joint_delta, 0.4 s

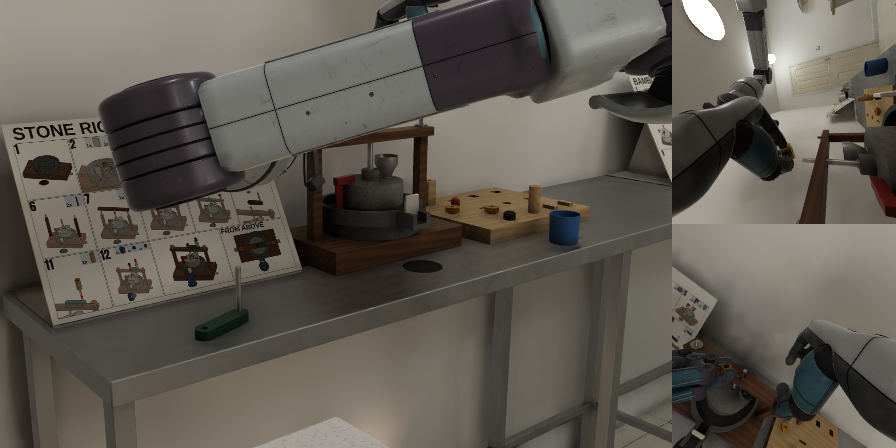R joints 147 40 -112 115 70 -64 75, 732 -66 324, 5 1 -100, 99 10 5, 21, tips 24 29 134, 25 87 135, 9 54 93. L joints 89 57 -75 111 13 29 -2, 707 32 271, 70 -70 -12, 58 66 -48, 3, tips 22 -41 153, 24 -72 155, 9 -56 79. Torso joints 433. Base. Camera -373 957 419, 76 -60 -25, -62 -78 0

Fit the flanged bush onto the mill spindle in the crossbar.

R500500500500500500500501t500500500i500500500m500500500 L324466654534689461386497t503484495i502515494m500501501 B500500500
